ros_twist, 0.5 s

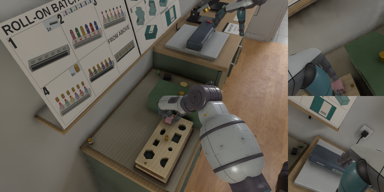R 631 -346 283, 4 0 -100, 100 -2 4, 119, tips 21 -14 152, 30 130 154, 6 130 155. L 623 204 101, 5 -9 -100, -98 -21 -3, 12, tips 22 -35 153, 23 -78 155, 9 -56 78. Camera 357 695 783, 45 -55 -70, -79 -62 -2

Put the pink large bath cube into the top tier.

right_twist: {linear: {x: 0.000, y: 0.000, z: 0.000}, angular: {x: 0.00, y: 0.00, z: 0.00}}
right_gripper: {position: 0.119}
right_thumb: {thumb_x: 0.000, thumb_y: 0.000, thumb_z: 0.000}
right_index: {index_x: 0.000, index_y: 0.000, index_z: 0.000}
right_middle: {middle_x: 0.000, middle_y: 0.000, middle_z: 0.000}
left_twist: {linear: {x: 0.000, y: 0.002, z: -0.012}, angular: {x: 0.00, y: 0.00, z: 0.00}}
left_gripper: {position: 0.000}
left_thumb: {thumb_x: 0.000, thumb_y: 0.000, thumb_z: 0.000}
left_index: {index_x: 0.000, index_y: 0.000, index_z: 0.000}
left_middle: {middle_x: 0.000, middle_y: 0.000, middle_z: 0.000}
